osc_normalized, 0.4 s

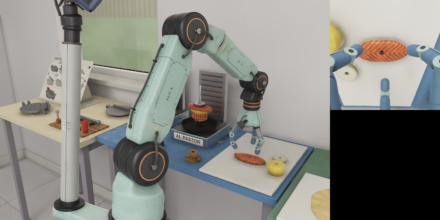R 395 -200 73, 1 1 -100, 61 79 1, 79, tips 0 -48 146, 41 24 146, -41 24 146. Base. Camera -677 -420 580, 84 45 -32, 46 -89 -2

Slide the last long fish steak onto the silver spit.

[-0.018, -0.030, -0.025, -0.002, -0.001, -0.011, -0.12, 0.000, 0.000, 0.000, 0.000, 0.000, 0.000, 0.000, 0.000, 0.000, 0.000, 0.000, 0.000]
